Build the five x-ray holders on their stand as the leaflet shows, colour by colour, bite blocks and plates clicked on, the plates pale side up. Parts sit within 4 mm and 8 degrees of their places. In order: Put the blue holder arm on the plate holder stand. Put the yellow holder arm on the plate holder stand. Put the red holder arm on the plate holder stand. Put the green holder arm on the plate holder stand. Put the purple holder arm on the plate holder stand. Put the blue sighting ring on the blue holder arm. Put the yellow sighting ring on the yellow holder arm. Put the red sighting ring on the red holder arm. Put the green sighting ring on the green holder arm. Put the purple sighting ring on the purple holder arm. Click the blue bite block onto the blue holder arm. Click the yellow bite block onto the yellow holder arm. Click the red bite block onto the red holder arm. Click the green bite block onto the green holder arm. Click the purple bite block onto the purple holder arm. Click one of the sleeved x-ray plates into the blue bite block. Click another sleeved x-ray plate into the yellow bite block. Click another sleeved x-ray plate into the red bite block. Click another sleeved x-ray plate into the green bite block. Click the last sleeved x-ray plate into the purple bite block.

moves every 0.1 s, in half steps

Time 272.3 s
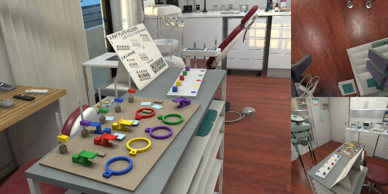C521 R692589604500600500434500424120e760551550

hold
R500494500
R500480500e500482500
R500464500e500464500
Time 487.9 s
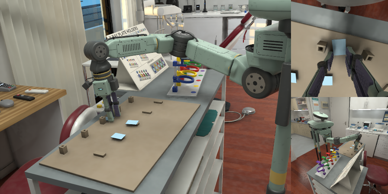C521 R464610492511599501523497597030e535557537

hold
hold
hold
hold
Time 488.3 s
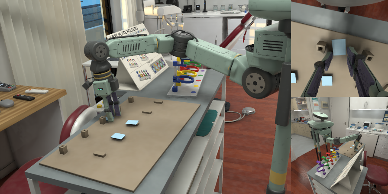C521 R464610492511599501523497597038e535557537

R500500500501498498500
R502494501501492498500
R503494499500492500500
R500500500
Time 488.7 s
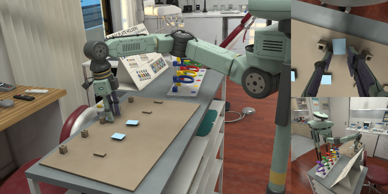C521 R464609492511599502520496598039e534556537

R500506500500498500500
R500508500
hold
R500504500500500500490
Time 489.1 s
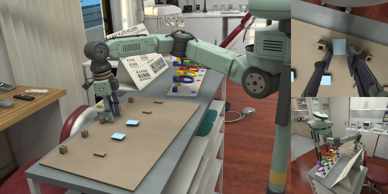C521 R464610492511599502519496598039e534557537

hold
hold
hold
hold
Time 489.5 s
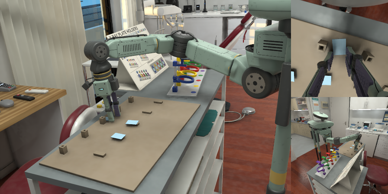C521 R464610492511599501519497598030e534557537

hold
R501502503
R501494503
R504476510
R512454522500504500500e517474507
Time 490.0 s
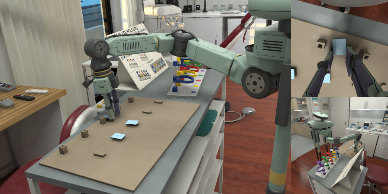C521 R464607493511599502519496598030e535556537

R529446549500516500500e540466523
R544448572498532499500e560470538
R550456582499548497500e569476542
R551462580499560497500e573478539
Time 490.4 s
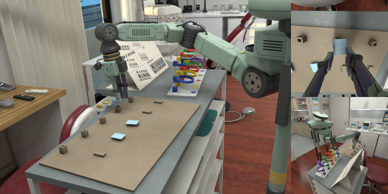C521 R473596508512599498544497590030e546550544

R549468575501568498500e570478534
R543472568501570498500e566480528
R542472565499570497500e564480522
R542474565498570499500e570478520
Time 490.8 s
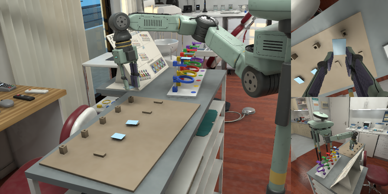C521 R483590523510599492583497556030e561545551

R540474564500568500500e567478515
R541472563500568500500e564478512
R544472562499570497500e566478508
R547472563498570499500
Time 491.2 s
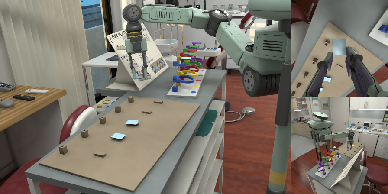C521 R492584536504599488600497509030e575541553

R546472560500568500500e566500512
R547472559500568500500
R550474558498570499500
R554474557498572499500e565494501
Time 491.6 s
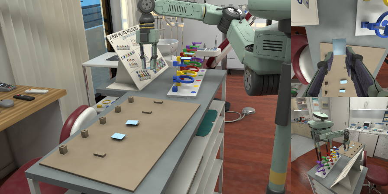C521 R502578549497599486591497459030e590540555

R553472555500570500500e562502502
R554474553500568500500e561494495
R556472552500570500500e566486488
R557472550500568500500e557498493
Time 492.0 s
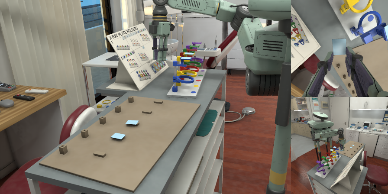C521 R513572560490599490559497419030e603538555

R559472551500570500500e556498491
R560476549498568499500e555486482
R561474547500568500500e553490483
R562470548500568500500e546500489
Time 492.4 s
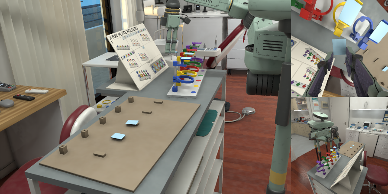C521 R526567570486599495513497401030e615537552

R568470554500568500500e548496483
R576470562500564500500e548482472
R582472564500552500500e546482472
R579482561501536498500e539492479
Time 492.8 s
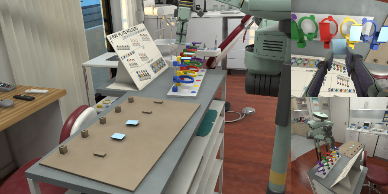C521 R542561583484599501471496404030e626535547

R561502547501518498500e531504489
R541520532e523514497
R519518517500502500500
R507508505
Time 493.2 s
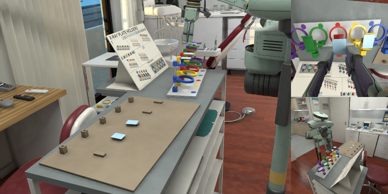C521 R549563589485599502465497406030e631537546

hold
hold
R497516501501498498500
R497532501
